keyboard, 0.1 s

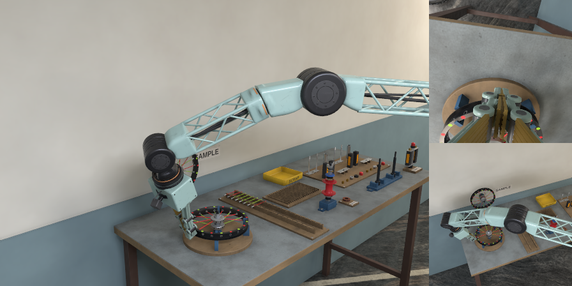R -83 664 1260, 22 91 36, -69 -12 72, 0. Base. Camera 733, 0 28 96, 100 0 0

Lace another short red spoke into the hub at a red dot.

> a4 r3 s2
